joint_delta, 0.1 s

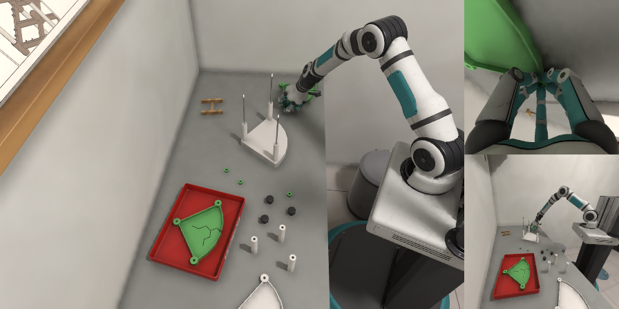R joints 36 52 91 38 19 -139, 634 -348 23, 41 -5 -91, 34 93 10, 16, tips 0 -17 146, 14 -6 145, 8 13 146, -10 12 145, -15 -5 146. Torso joints 598. Base. Camera 233 787 1110, 34 -54 -77, -88 -48 -5

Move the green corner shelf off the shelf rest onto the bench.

R500500500501499499517t500488500i512497501m508509500r494510500l488496500 B500500500
